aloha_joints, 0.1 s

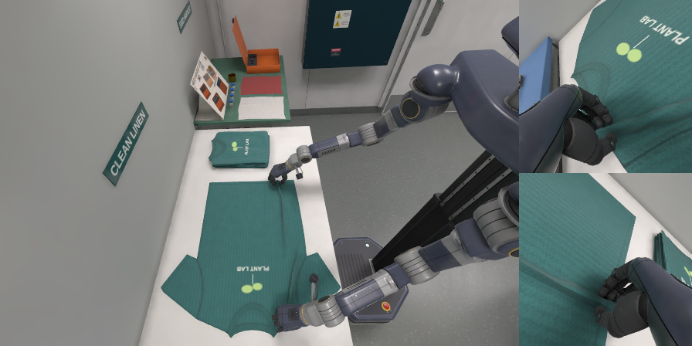R joints 68 31 -83 63 29 -32 6, 528 -319 15, 3 0 -100, 100 -1 3, 15, tips 16 35 122, 21 64 124, 4 67 124, -12 66 122, -28 68 110. L joints -5 14 28 64 13 -42 -32, 531 290 15, 2 0 -100, -100 1 -2, 16, tips 16 -35 122, 21 -64 124, 4 -67 124, -12 -66 122, -28 -68 109. Torso joints 743. Base. Camera 584 420 1030, 3 -62 -78, -100 1 -5
[-0.083, 0.247, 0.494, 1.122, 0.228, -0.736, -0.566, 0.16, 0.016, -0.035, 0.122, 0.021, -0.064, 0.124, 0.004, -0.067, 0.124, -0.012, -0.066, 0.122, -0.028, -0.068, 0.109, 1.181, 0.534, -1.457, 1.102, 0.504, -0.550, 0.101, 0.16, 0.016, 0.035, 0.122, 0.021, 0.064, 0.124, 0.004, 0.067, 0.124, -0.012, 0.066, 0.122, -0.028, 0.068, 0.110, 0.743, 0.000, 0.000, 0.000]

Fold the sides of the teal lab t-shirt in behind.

[-0.082, 0.250, 0.495, 1.115, 0.225, -0.736, -0.566, 0.37, 0.015, -0.020, 0.124, 0.021, -0.073, 0.125, 0.004, -0.073, 0.125, -0.012, -0.073, 0.122, -0.028, -0.076, 0.109, 1.175, 0.536, -1.455, 1.096, 0.506, -0.550, 0.102, 0.37, 0.015, 0.020, 0.124, 0.021, 0.073, 0.125, 0.004, 0.073, 0.125, -0.012, 0.074, 0.122, -0.028, 0.076, 0.110, 0.743, 0.000, 0.000, 0.000]
